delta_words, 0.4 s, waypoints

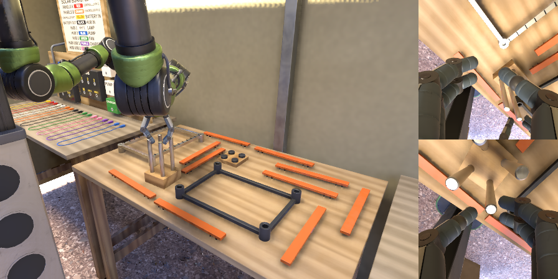R -182 369 902, 0 100 -1, 99 0 12, 26, tips 0 -23 146, 12 21 147, -12 21 147. L -305 305 1073, 0 100 0, 99 0 12, 26, tips 0 22 145, 12 -21 147, -12 -21 147. Base. Camera 557, 0 38 92, 100 1 0

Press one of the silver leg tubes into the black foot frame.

R down 30 tipaway 1 cw 1 open 1t500500500i500500500m500500500 L down 1 near 1 tipaway 0 open 1t500501500i500500500m500500500 B500500500
